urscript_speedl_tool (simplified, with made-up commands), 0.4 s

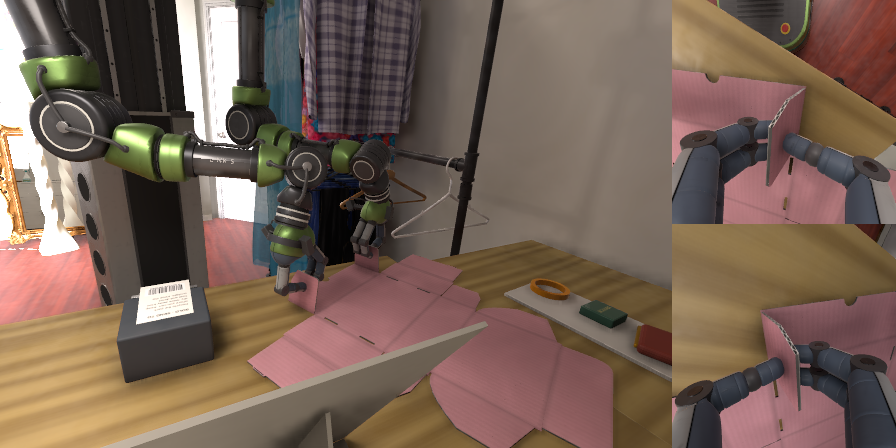R -45 332 576, 21 95 22, 59 -30 75, 0, tips 0 -8 128, 12 8 130, -12 8 130. L 91 332 743, -15 97 -18, 61 24 75, 0, tips 0 7 129, 12 -8 131, -12 -8 132. Base. Camera 1174, 1 32 95, 100 -4 0

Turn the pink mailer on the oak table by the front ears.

right: speedl(in_tool([0.000, 0.000, 0.000, 0.00, 0.00, 0.00]), a=5)
right: rq_move(254)
right: set_thumb([0.000, -0.003, 0.003])
right: set_index([0.000, 0.000, 0.000])
right: set_middle([0.000, 0.000, 0.000])
left: speedl(in_tool([0.000, 0.000, 0.001, 0.00, -0.02, -0.01]), a=5)
left: rq_move(255)
left: set_thumb([0.000, 0.006, 0.004])
left: set_index([0.000, 0.000, 0.000])
left: set_middle([0.000, -0.004, 0.004])
set_base([0.000, 0.000, 0.000])
